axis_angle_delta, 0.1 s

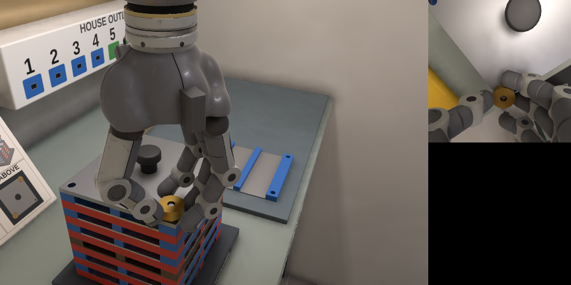R 480 296 198, -1 0 -100, -42 -91 1, 22, tips 0 -19 174, 30 10 174, 0 27 179, -30 10 174. Base. Camera 270 530 462, 47 -72 -51, -82 -57 4

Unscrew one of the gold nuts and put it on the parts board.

position: 0.1 -0.3 0.0; rotation: 0.03 -0.03 1.00 11.0; gripper: 0.7; thumb: 0.0 1.7 -0.7; index: 0.0 -0.2 0.0; middle: 0.0 -2.2 -0.7; ring: 0.0 -0.1 0.0
base: 0.0 0.0 0.0
